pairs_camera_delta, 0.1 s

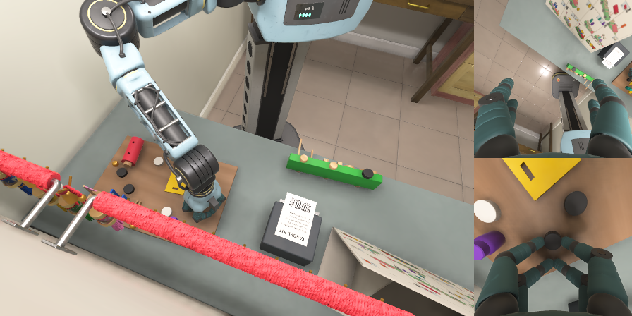R -82 131 686, -2 52 85, 74 -57 36, 22, tips 19 -19 130, 19 19 130, -19 7 127, -19 -6 127. L 516 -136 331, -3 51 86, -97 19 -14, 112, tips 19 66 131, 19 -66 131, -19 -66 131, -19 66 131. Base. Camera 1463, 3 -51 -86

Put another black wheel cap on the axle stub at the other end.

R: position x=+1 y=-13 z=-6 rotation rx=-0.1 ry=+0.4 rz=+0.1 grip=-15 thumb thumb_x=+0 thumb_y=+8 thumb_z=-2 index index_x=+0 index_y=-11 index_z=-3 middle middle_x=+0 middle_y=+0 middle_z=+0 | L: position x=+0 y=+1 z=+0 rotation rx=-0.1 ry=+0.0 rz=+0.0 | base forward=+0 left=+0 turn_left=+0.0
